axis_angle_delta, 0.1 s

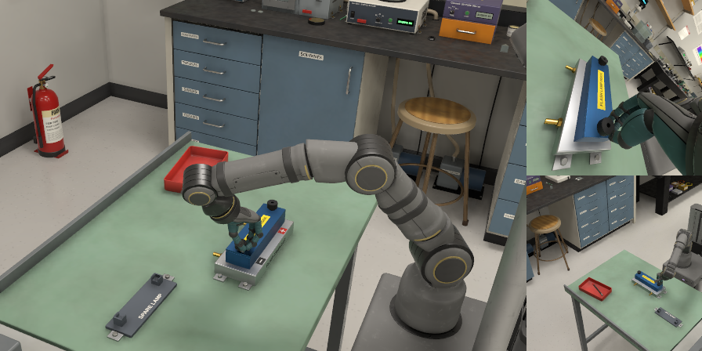R 449 83 81, -1 -1 -100, -57 -82 2, 3, tips 3 33 102, 18 52 105, 3 45 103. Base. Camera 43 1015 842, 32 -80 -50, -92 -40 5

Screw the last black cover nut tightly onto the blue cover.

position: 0.3 -0.2 0.0; rotation: 0.81 -0.51 0.31 0.4; gripper: 0.0; thumb: 1.1 1.1 -0.3; index: -0.1 -1.3 -0.4; middle: 0.1 -0.1 0.0
base: 0.0 0.0 0.0
